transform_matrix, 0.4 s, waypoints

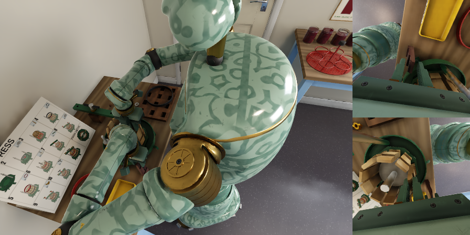R 352 9 991, 0 0 -100, -100 1 0, 9. L 298 133 924, -1 -1 -100, 100 0 -1, 30. Base. Camera 25 366 1628, 21 -56 -80, -96 -27 -6
right matrix: -0.011 -1.000 -0.003 0.352 -1.000 0.011 0.001 0.009 -0.001 0.003 -1.000 0.991; gripper: 0.009
left matrix: 0.001 1.000 -0.007 0.298 1.000 -0.001 -0.007 0.133 -0.007 -0.007 -1.000 0.924; gripper: 0.030
base: 0.000 0.000 0.000

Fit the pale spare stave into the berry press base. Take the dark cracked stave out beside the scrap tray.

right matrix: -0.003 -1.000 -0.008 0.353 -1.000 0.003 -0.001 0.009 0.001 0.008 -1.000 0.984; gripper: 0.000
left matrix: -0.002 1.000 -0.007 0.298 1.000 0.002 -0.007 0.132 -0.007 -0.007 -1.000 0.925
